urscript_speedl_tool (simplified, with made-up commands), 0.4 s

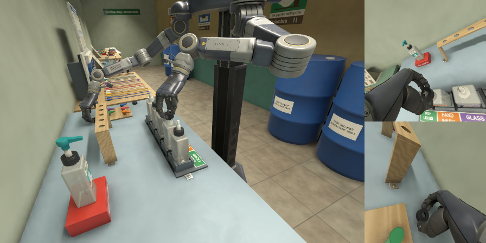R -513 403 852, 0 100 0, -37 0 -93, 33, tips 15 23 124, 24 71 125, 6 72 125, -10 40 66, -21 39 59. L -61 253 554, 0 100 0, 67 0 74, 26, tips 15 -25 125, 24 -65 126, 6 -67 125, -10 -43 56, -21 -42 51. Base. Camera 1222, -2 46 89, 100 5 0

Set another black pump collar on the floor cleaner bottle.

right: speedl(in_tool([0.001, 0.001, 0.005, 0.00, 0.00, 0.00]), a=5)
right: rq_move(183)
right: set_thumb([0.000, -0.001, 0.001])
right: set_index([0.000, -0.007, 0.000])
right: set_middle([0.000, -0.014, 0.000])
right: set_ring([0.000, 0.000, 0.000])
right: set_little([0.000, 0.000, 0.000])
left: speedl(in_tool([0.001, -0.001, 0.024, 0.00, 0.00, 0.14]), a=5)
left: rq_move(226)
left: set_thumb([0.000, 0.000, 0.000])
left: set_index([0.000, 0.000, 0.000])
left: set_middle([0.000, 0.000, 0.000])
left: set_ring([0.000, 0.000, 0.000])
left: set_little([0.000, 0.000, 0.000])
set_base([0.000, 0.000, 0.000])
